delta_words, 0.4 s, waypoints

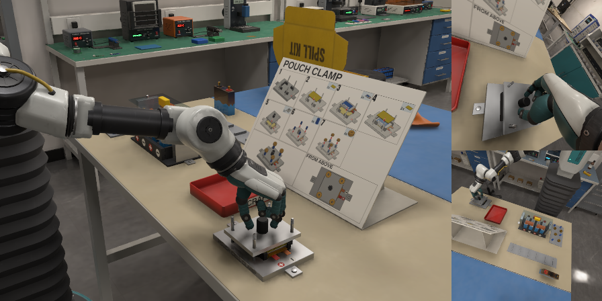R 63 456 720, 1 100 0, 100 -1 5, 17, tips 15 24 124, 16 69 125, 6 43 74, -10 39 65, -21 39 59. Base. Camera 514, 0 40 92, 100 1 0

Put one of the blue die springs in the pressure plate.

R left 9 up 55 away 24 ccw 5 open 1t500500500i500500500m500501500r500500501l501500500
